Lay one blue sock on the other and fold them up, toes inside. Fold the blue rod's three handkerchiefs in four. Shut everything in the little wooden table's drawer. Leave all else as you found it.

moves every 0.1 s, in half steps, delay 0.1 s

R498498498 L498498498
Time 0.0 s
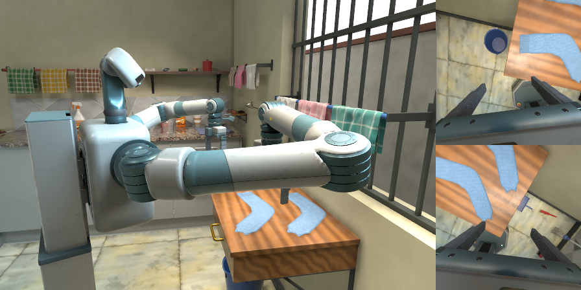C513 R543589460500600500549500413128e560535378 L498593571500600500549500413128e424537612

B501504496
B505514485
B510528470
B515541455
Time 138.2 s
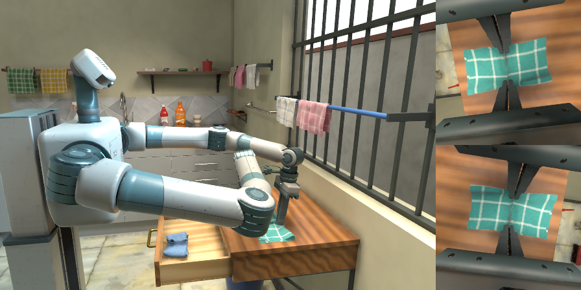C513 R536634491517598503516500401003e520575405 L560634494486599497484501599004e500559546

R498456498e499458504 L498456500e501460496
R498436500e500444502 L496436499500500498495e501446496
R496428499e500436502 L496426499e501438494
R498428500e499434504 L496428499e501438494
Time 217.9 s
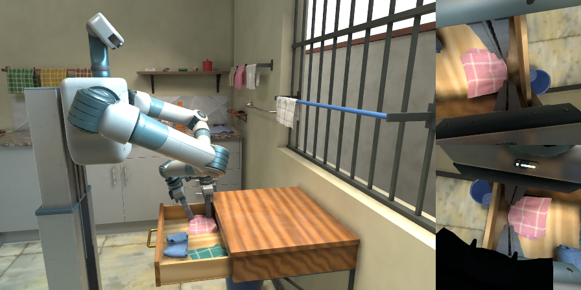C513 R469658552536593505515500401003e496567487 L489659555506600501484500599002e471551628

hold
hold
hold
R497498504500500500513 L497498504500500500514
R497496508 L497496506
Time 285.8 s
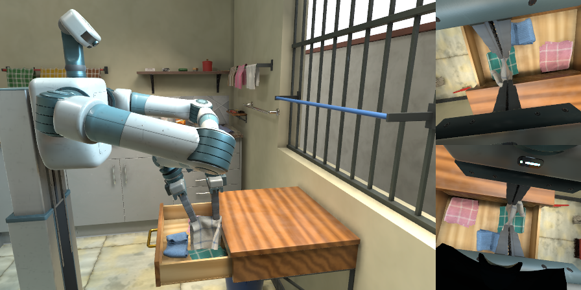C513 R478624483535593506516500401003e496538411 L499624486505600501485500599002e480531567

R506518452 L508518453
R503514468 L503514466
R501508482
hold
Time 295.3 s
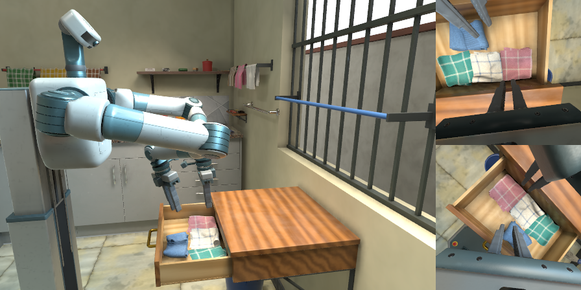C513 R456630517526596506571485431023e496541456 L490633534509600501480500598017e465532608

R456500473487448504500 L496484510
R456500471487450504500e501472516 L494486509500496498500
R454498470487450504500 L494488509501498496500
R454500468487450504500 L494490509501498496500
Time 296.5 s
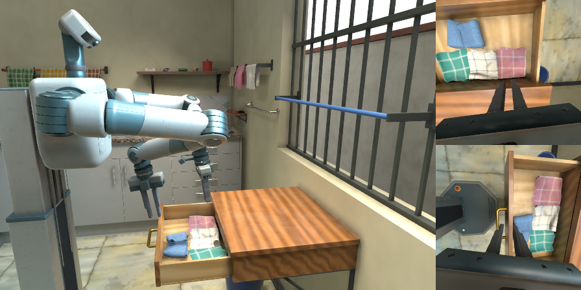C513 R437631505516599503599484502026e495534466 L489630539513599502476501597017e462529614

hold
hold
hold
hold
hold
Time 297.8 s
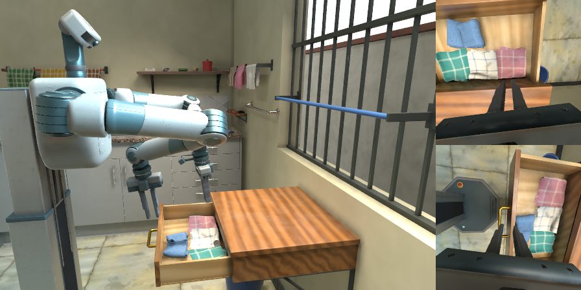C513 R435631504515599502599485507026e494533467 L489630539513599502476501597017e462530614

R477520490498490502500 L485444540499488494500
R476530488498488502500 L479434557497482493500
R475536490498488502500e492526511 L475430571497478491505
R479542491e491532507 L469434580495470491500
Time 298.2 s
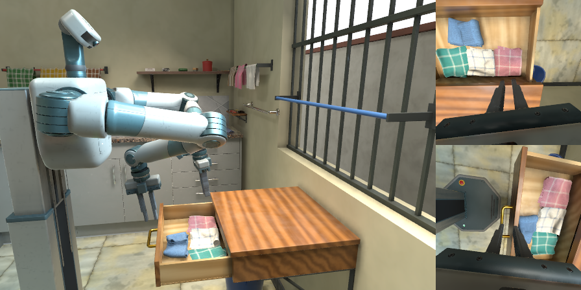C513 R433634503514599502598485511026e494536468 L487623544516599502471503596020e458525620

R483546493500494500500 L468440584495466491503
R489550494e493556483 L466450586493460491500
R491554494500498500500e491570470 L466456588493460491503
R495554495e491568466 L464462585493458491500
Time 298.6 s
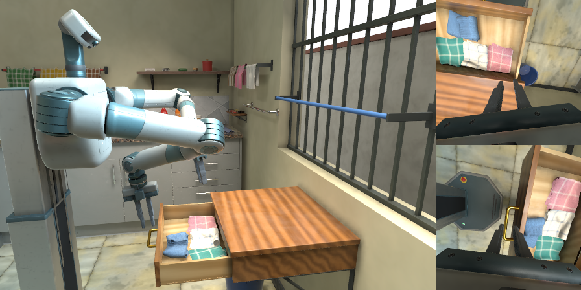C513 R430641502514599502598486515026e492542469 L483613557520598502456507589028e447521632

R495554495e491560470 L465464581493458491500
R496552497e489560466 L464468575493458493500
R498552498e487568457 L464472571493458493503
R500548498e487566453 L468476564493462495500
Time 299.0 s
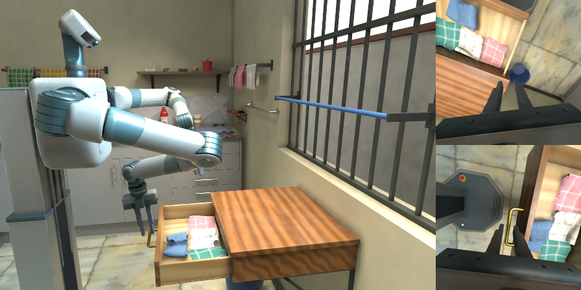C513 R430648502514599502598486515026e490552464 L478609569524597503440512579031e432519644

R502544498e487560455 L471480552493466495500
R503532496e488546462 L480484539495474495500
R502524498e491536468 L484490526496480497500
Re494524477 L490494515498488498500
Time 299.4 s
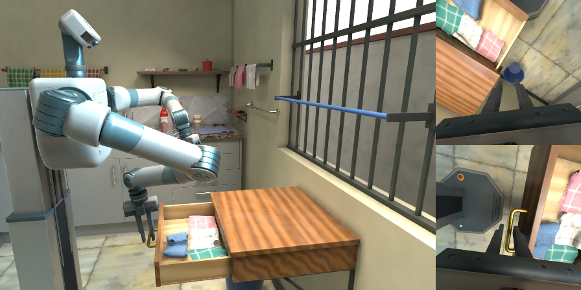C513 R430655502514599502598486515026e488562458 L474605578526596504426518564034e420519650

hold
hold
hold
hold
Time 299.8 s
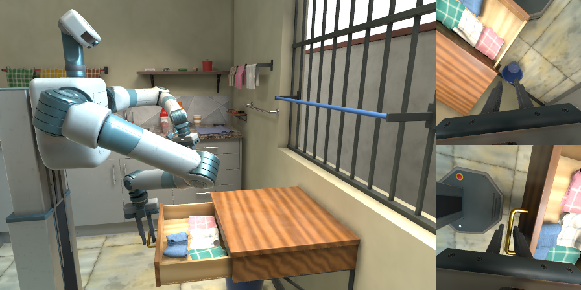C513 R430658502514599502598486515026e487565455 L472604581527596504422520559034e417519652

R498498498500500500474
hold
hold
L498498498
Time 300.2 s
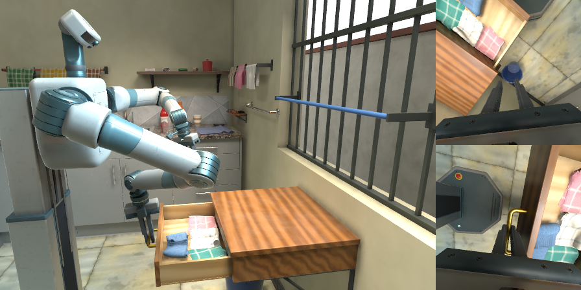C513 R431658502514599502598486515012e487565455 L473604581527596504422519559034e417519652

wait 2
R494500497
R500500498
R512500500
R530500503
R552500506
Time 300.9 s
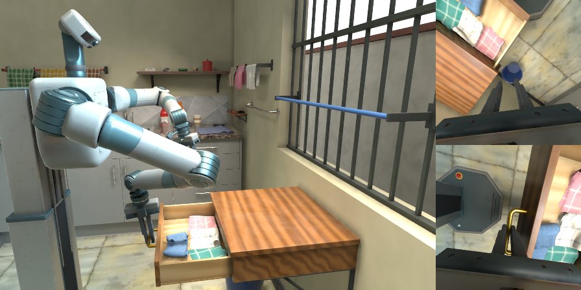C513 R431658502514599502598486516012e487565455 L472604581527596504422519559034e417519652

R575500510502502498500
R587500512
R591500513
R591500513
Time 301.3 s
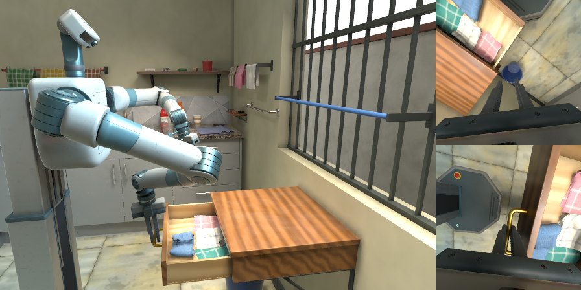C513 R438658503512599501598488516012e490560451 L472604581527596504422520559034e417519652

R591500513
R591500513
R593500513501502496500
R591500513500500498500
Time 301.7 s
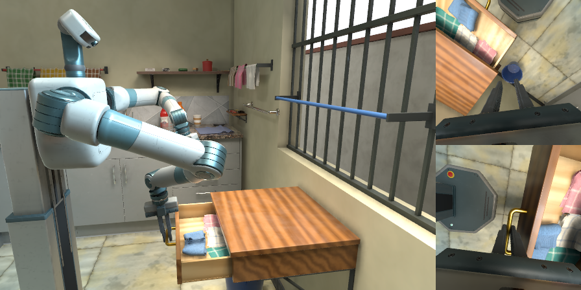C513 R450658505512599502598488516012e493554447 L472604581527596504422520559034e417519652

R593500513
R591500513
R591500513
R591500513
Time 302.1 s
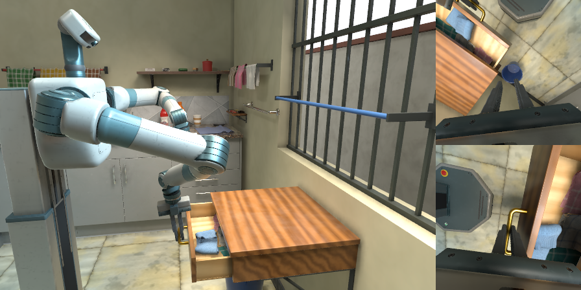C513 R461658507511599501598488517012e495549444 L472604581527596504422520559034e417519652

R591500513
R593500513
R593500513
R589500512500500498500
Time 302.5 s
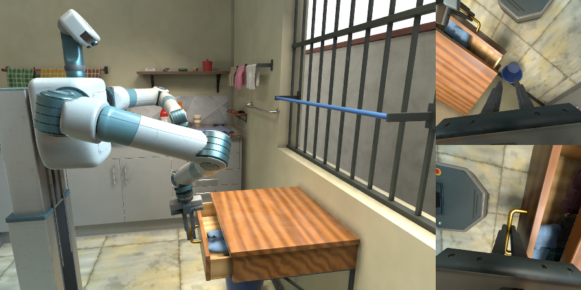C513 R474658509511599501598489517012e496546442 L472604581527596505422520559034e417519652

R583500511
R571500509
R556500507
R540500504
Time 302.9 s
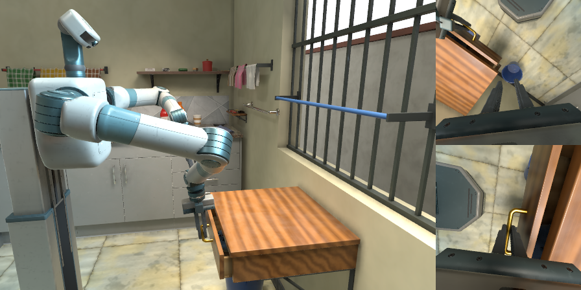C513 R485658510511599501598489517012e497544442 L472604581527596505422520559034e417519652

hold
hold
hold
hold
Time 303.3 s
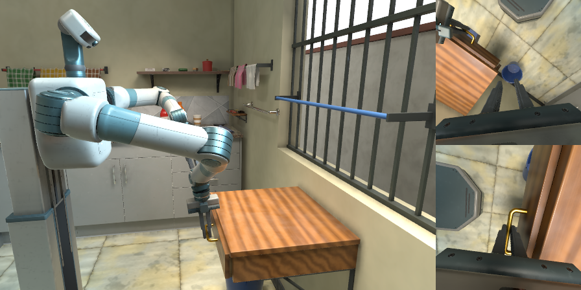C513 R489658511511599501598489517012e497543441 L472604581527596504422520559034e417519652

hold
R512500500
R516500501
R522500501
R524500502
R526500502
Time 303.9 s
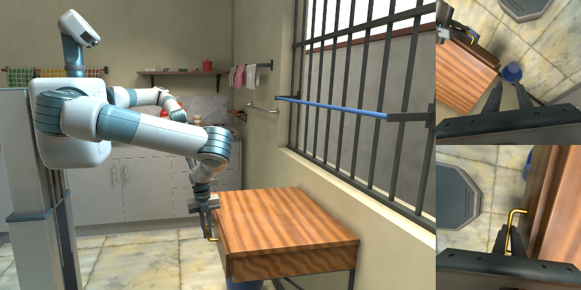C513 R490658511511599501598489517012e497543441 L472604581527596504422520559034e417519652

R526500502
R526500502
R526500502
R524500502
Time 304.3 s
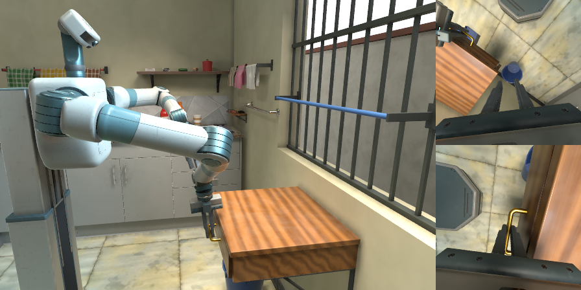C513 R492658512511599501598489517012e497543442 L472604581527596504422520559034e417519652

R522500501
R520500501
R518500501
R518500501
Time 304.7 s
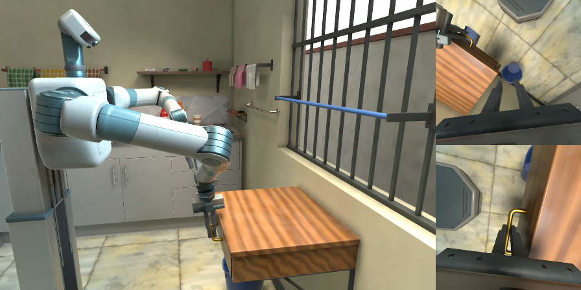C513 R494658512511599501598489517012e497543442 L472604581527596504422520559034e417519652

R516500501
R516500501
R516500501
R518500501
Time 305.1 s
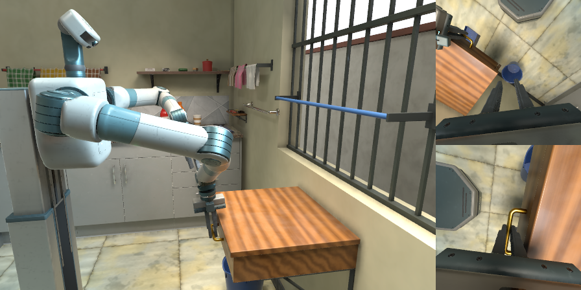C513 R495658512511599501598489517012e497543442 L472604581527596504422520559034e417519652

R520500501
R522500501
R500500498500500500500
R500500498500500498500
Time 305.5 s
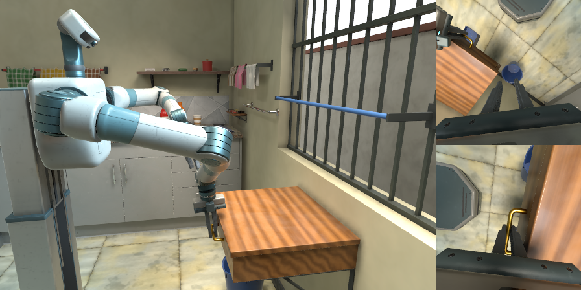C513 R495658512510599501598490517012e497543442 L472604581527596504422520559034e417519652

hold
hold
hold
hold
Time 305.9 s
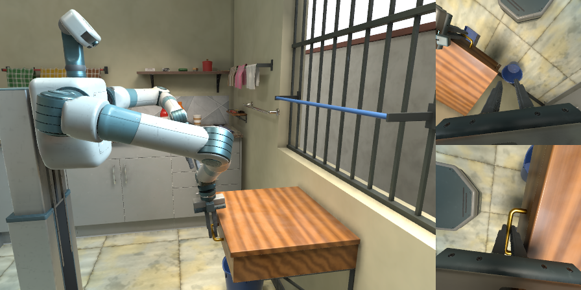C513 R495658512510599501598490517012e497543441 L473605581527596504422519559034e417519652

R498498498500500500500
hold
hold
hold
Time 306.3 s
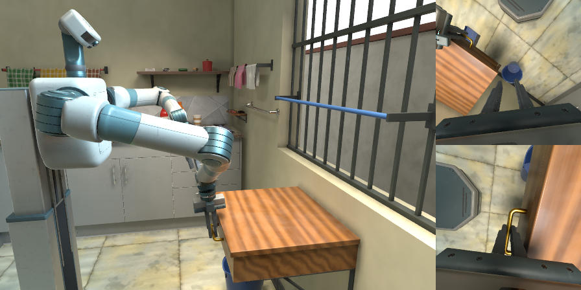C513 R495658512510599501598489517012e497543441 L473604581527596504422519559034e417519652

R500498498501500496507
R500500498503500492510
R502500498504500488507
R500498498504500488500
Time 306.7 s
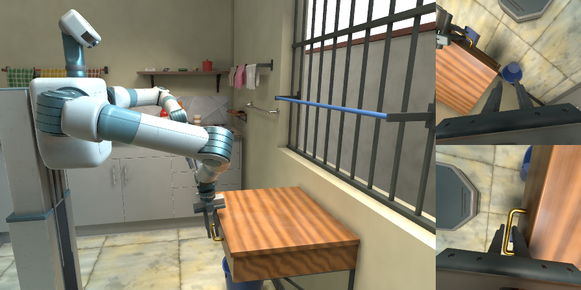C513 R495658512512599501598488517022e497543441 L472604581527596504422519559034e417519652

hold
R498492498
R498484498500502498500
R496474497500502498500
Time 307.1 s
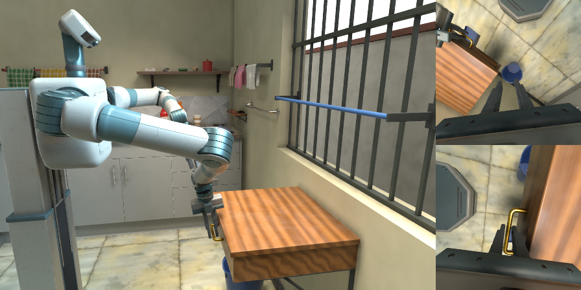C513 R495658512517599503597483517019e497543441 L472604581527596504422520559034e417519652

R496462499
R492452499500502498503
R488440496501502496500
R483428495501500496504e509452493
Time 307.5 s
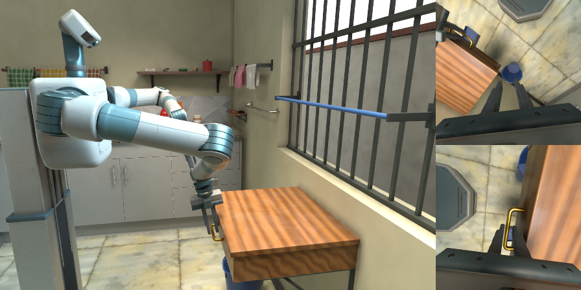C513 R495652512518598503597482515022e498541440 L472604581527596504422519559034e417519652

R479416493501500494500e510444489
R473406490501502494509e510438489
R467396477501502494500e510430477
R464388462503504494509e508424465
